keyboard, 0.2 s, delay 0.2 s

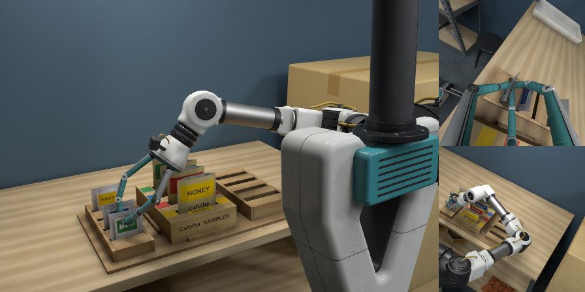R -201 458 825, -57 76 -33, -49 1 87, 8, tips 0 -11 199, 9 5 199, -8 5 199. Camera 538, 0 33 94, 100 0 0

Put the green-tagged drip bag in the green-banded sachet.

> r39 x2
